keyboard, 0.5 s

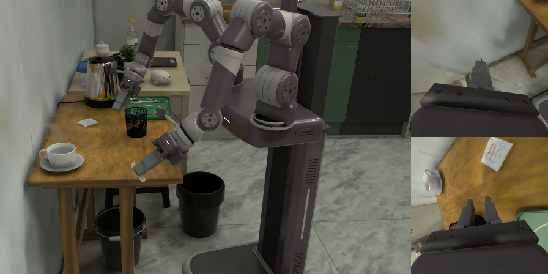R -316 687 1760, -41 74 -54, -5 57 82, 26. L -143 599 1103, -77 61 -16, 27 54 80, 0. Base. Camera 1512, 2 41 91, 100 -4 0

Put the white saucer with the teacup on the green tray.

R> a44 f4 s119 k13 l6
